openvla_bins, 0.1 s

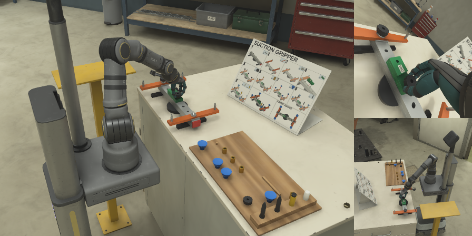R 3 -108 1732, -3 82 58, 66 -42 62, 24, tips 13 22 104, 20 58 105, 5 58 105. Base. Camera 1885, 1 -82 -57

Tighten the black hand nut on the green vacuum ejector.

128 127 127 129 162 152 28 128 128 128 128 128 128 128 128 128 128 128 128
